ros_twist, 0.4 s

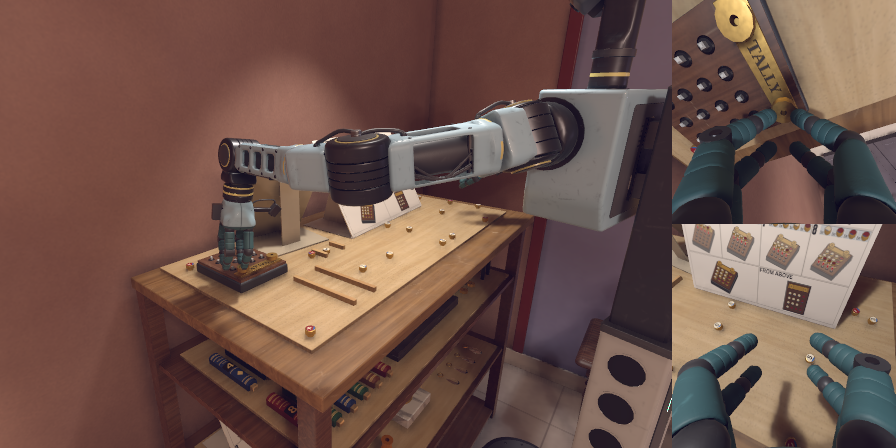R 481 -192 149, 65 46 -61, 58 -82 0, 48, tips 19 -32 131, 19 32 131, -19 32 131, -19 -31 131. L 474 572 75, 3 14 -99, -98 20 0, 12, tips 19 14 131, 19 -15 131, -19 -15 131, -19 14 131. Base. Camera -259 856 418, 75 -57 -33, -60 -80 0

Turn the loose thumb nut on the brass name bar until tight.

right_twist: {linear: {x: 0.000, y: 0.000, z: 0.000}, angular: {x: 0.00, y: 0.00, z: 0.00}}
right_gripper: {position: 0.048}
right_thumb: {thumb_x: 0.000, thumb_y: 0.000, thumb_z: 0.000}
right_index: {index_x: 0.000, index_y: 0.000, index_z: 0.000}
right_middle: {middle_x: 0.000, middle_y: 0.000, middle_z: 0.000}
right_ring: {ring_x: 0.000, ring_y: 0.000, ring_z: 0.000}
left_twist: {linear: {x: 0.008, y: -0.004, z: -0.002}, angular: {x: -0.01, y: 0.01, z: -0.53}}
left_gripper: {position: 0.000}
left_thumb: {thumb_x: -0.001, thumb_y: -0.006, thumb_z: 0.001}
left_index: {index_x: 0.000, index_y: 0.006, index_z: 0.000}
left_middle: {middle_x: 0.000, middle_y: 0.011, middle_z: 0.000}
left_ring: {ring_x: 0.000, ring_y: -0.014, ring_z: 0.000}
cmd_vel: {linear: {x: 0.000, y: 0.000}, angular: {z: 0.000}}
